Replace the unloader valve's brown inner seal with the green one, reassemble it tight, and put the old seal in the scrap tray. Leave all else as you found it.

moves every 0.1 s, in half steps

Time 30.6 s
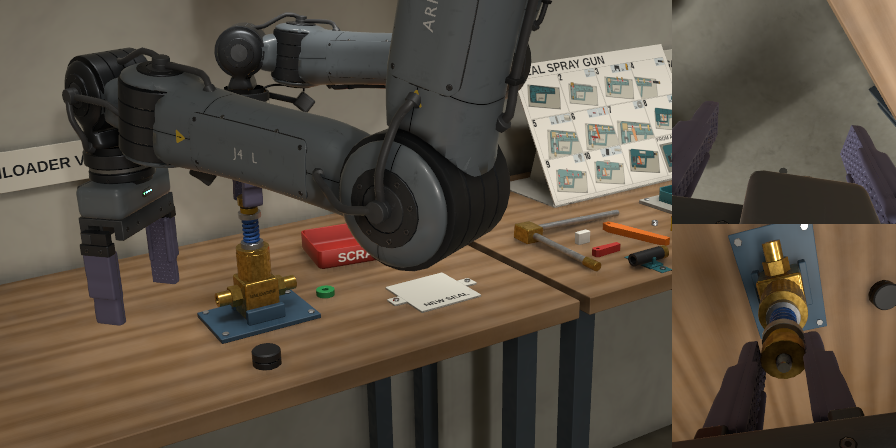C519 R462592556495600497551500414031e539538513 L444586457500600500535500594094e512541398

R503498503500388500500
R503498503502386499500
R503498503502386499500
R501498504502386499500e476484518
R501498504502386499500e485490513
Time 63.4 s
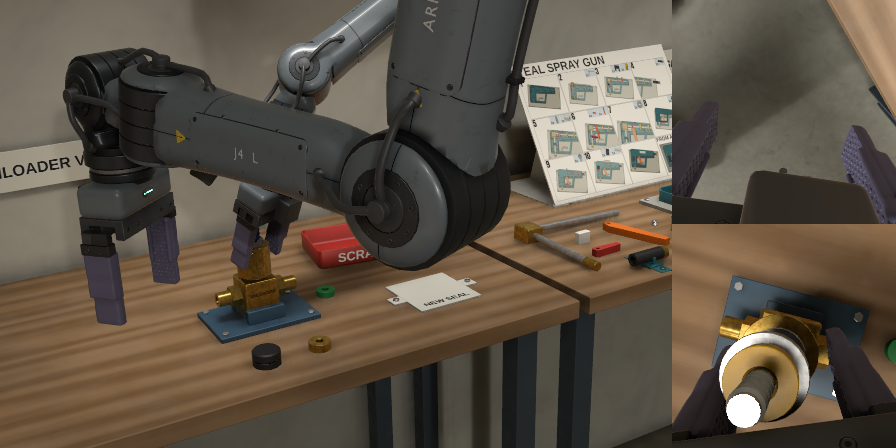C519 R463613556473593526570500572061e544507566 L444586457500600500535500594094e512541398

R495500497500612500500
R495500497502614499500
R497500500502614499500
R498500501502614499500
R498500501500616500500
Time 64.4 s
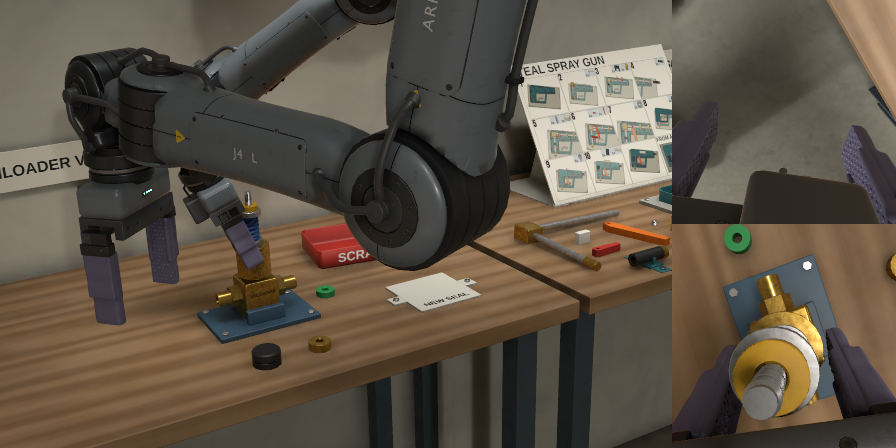C519 R461613556536593507520500402061e510513533 L444585457500600500535500594094e512541398

R503502503502612499500
R504502505500614500500
R500500506501612502500
R502500506500612500500
R504502505500602500500e518482548
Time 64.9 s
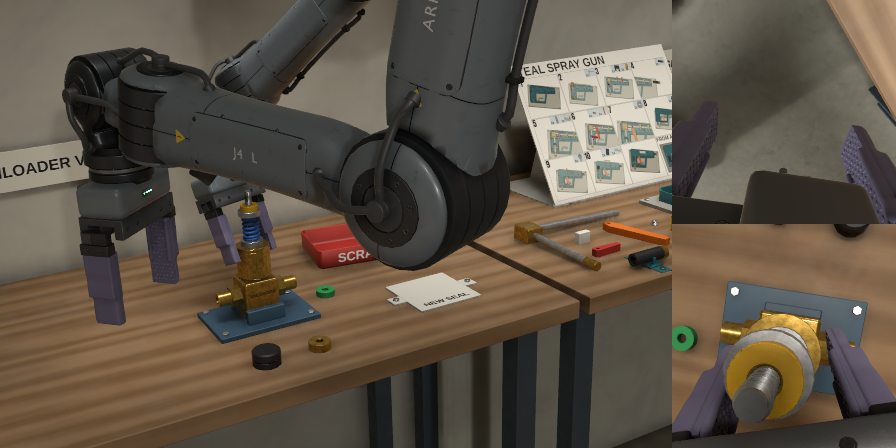C519 R462613557524593471424500435061e510508540 L444586457500600500535500594094e512541398

R501500504500590500500
R500498503500580500500
R501500502500558500500
R503500500500534500500
R502500499500524500500
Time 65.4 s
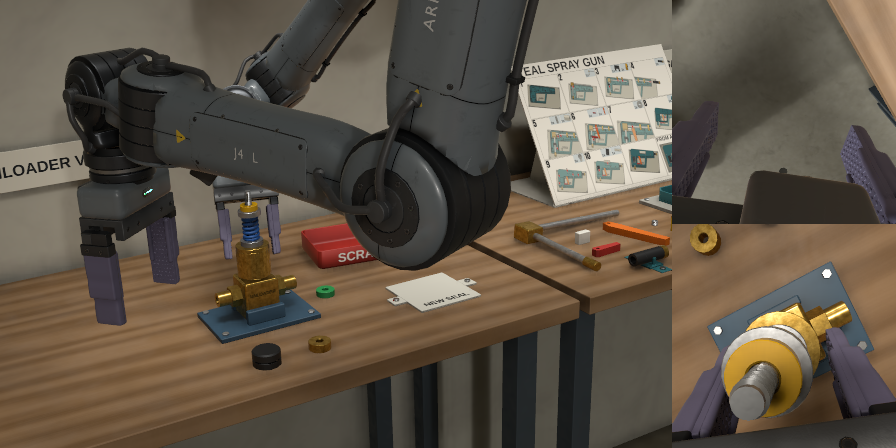C519 R462613557505593463401500485061e512504548 L444586457500600500535500594094e512541398

R500500500500522500500
R503500500500522500500
R501500502500524500500e504504502
R500498500500524500500
R500500500500522500500
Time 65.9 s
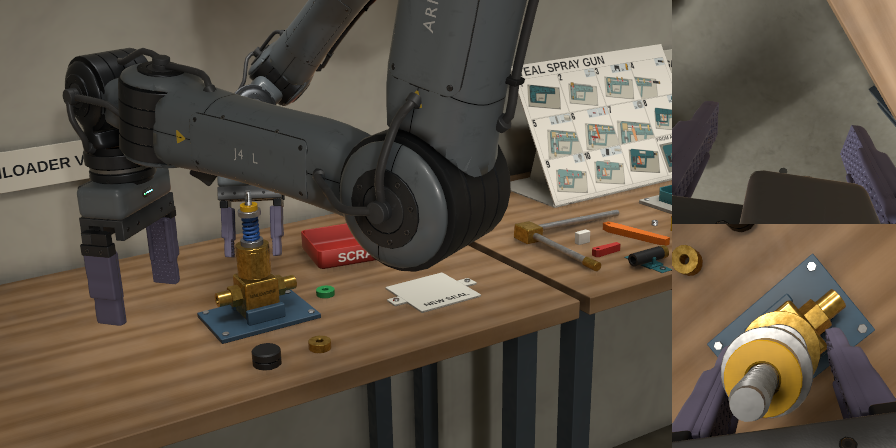C519 R462613557497593463400500507061e513504548 L444586457500600500535500594094e512541398

R495496512503524503500e517512504
R501500504500528500500e558540518
R510504484496532498500
R508504485497538500500
R500498497500542500500e576548503
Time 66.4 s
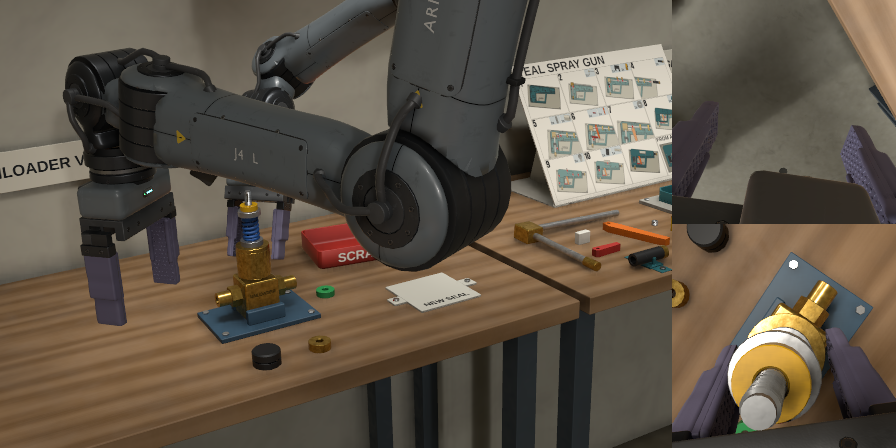C519 R463613557486593465407500537061e529515552 L444586457500600500535500594094e512541398

R498498504500542500500
R501500502498542501500
R500500500500546500500e564540479
R496498498501550502500e559556449
R497500497501552502500e551566421
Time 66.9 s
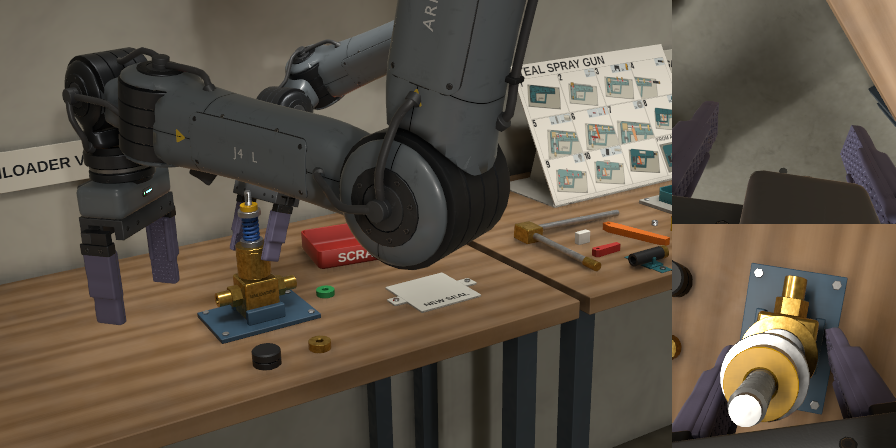C519 R462613557472593475431500573061e546527546 L444585457500600500535500594094e512541398

R503502497500554500500
R502502499500568500500
R499502498500590500500
R503504495500602500500
R503502495500600500500
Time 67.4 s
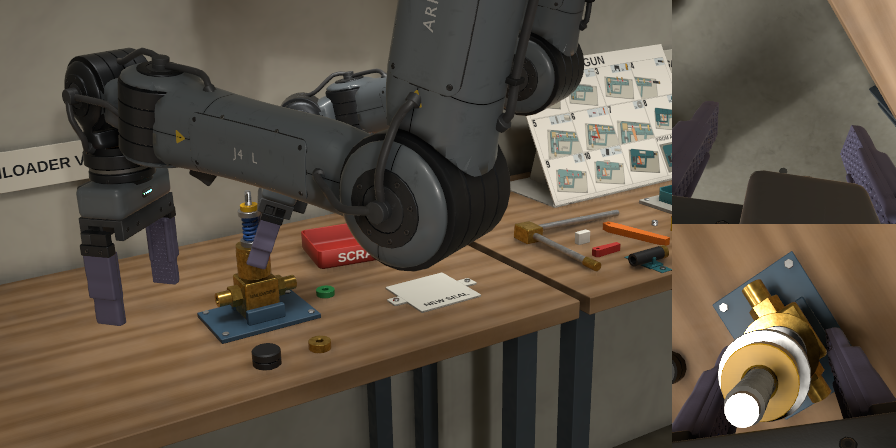C519 R464614556463593500502501600061e556541515 L444586457500600500535500594094e512541398

R497498497503592500500
R493498495503576500500e493502434
R495498494503560500460e478496447
R495498497503534500460e478496469
R493498498503512500460
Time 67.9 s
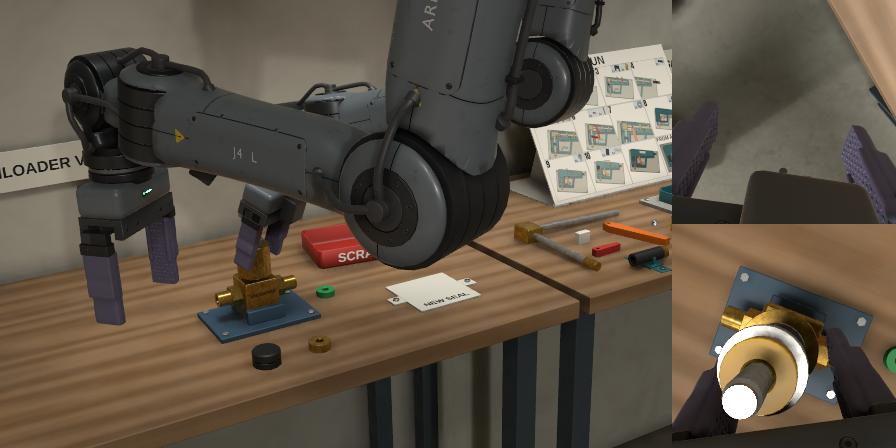C519 R464613556469593520554501584061e555542497 L444586457500600500535500594094e512541398

hold
R496500501500500500460
R498500501500500500490
R498500501500500500490
R498500501500500500490
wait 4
R497498503500476500500e486496483
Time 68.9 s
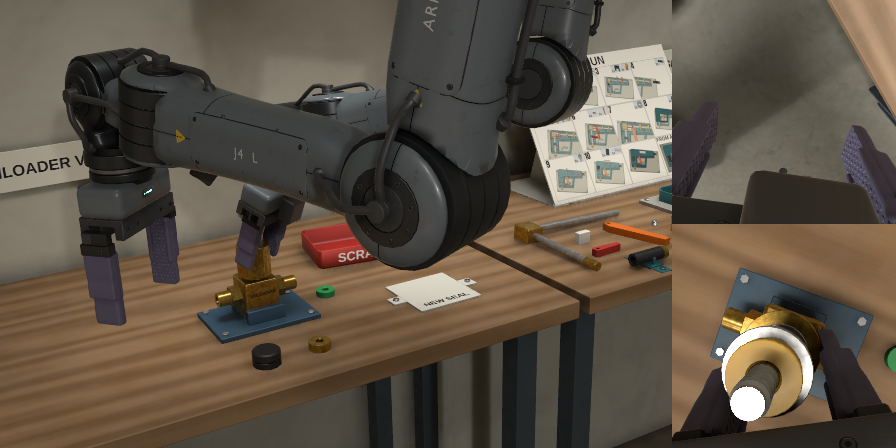C519 R464613556469593520555500584050e555542497 L444586457500600500535500594094e512541398

R498498504500448500500e473494475
R497500505500420500500
R497500505500398500500
R497500505500386500500
R495500504500384500500
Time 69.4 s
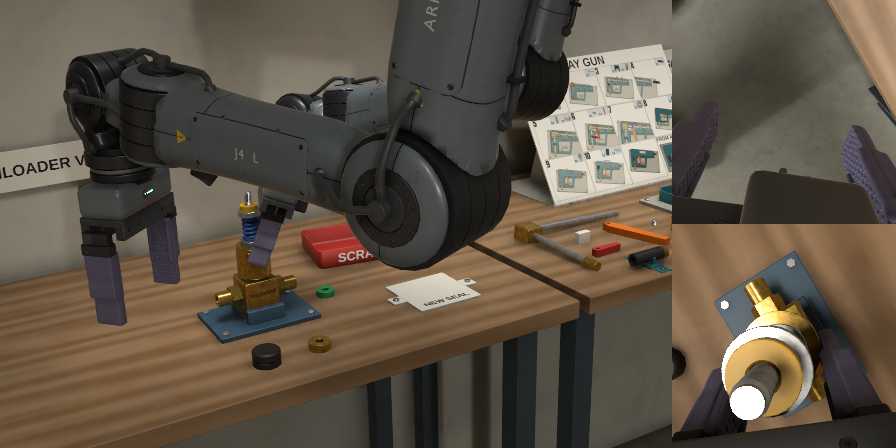C519 R464613556464593492480500598050e546540500 L444586457500600500535500594094e512541398

R495500504500386500500e444476601
R494500502500386500500
R493500501500384500500
R492498499501384502500
R493498498501384502500
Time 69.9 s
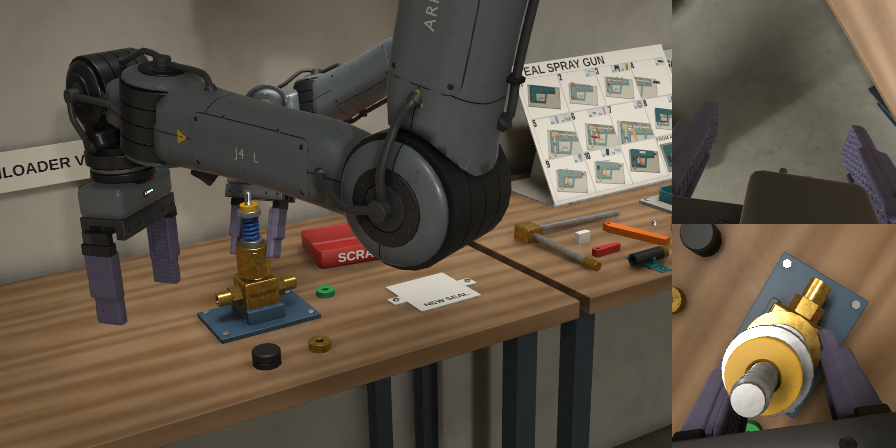C519 R463613557490593464404500528050e530529529 L444586457500600500535500594094e512541398

R493498498500386500500
R495498497500392500500
R497498497500398500500
R497498497500398500500e450470479
R499498496499396498500e473504457
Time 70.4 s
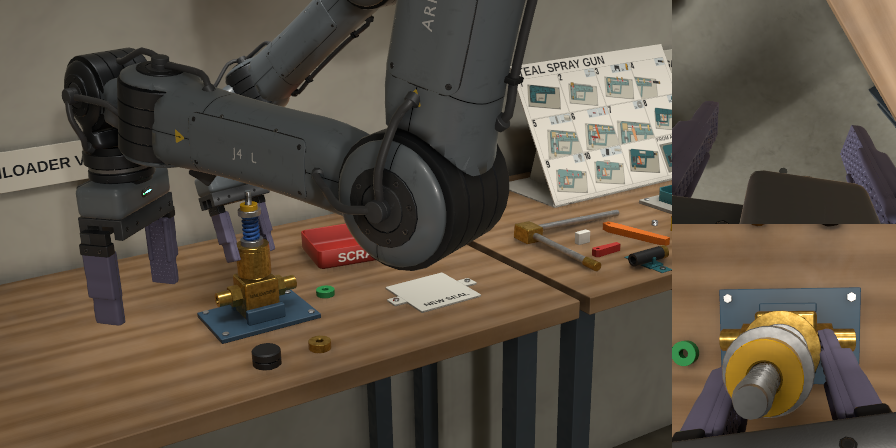C519 R462613557524593473426500433050e512511539 L444586457500600500535500594094e512541398

R499498496499394498500
R500498497499390498500
R500498497500386500500
R502498499500386500500e534540487
R503498500502386499500
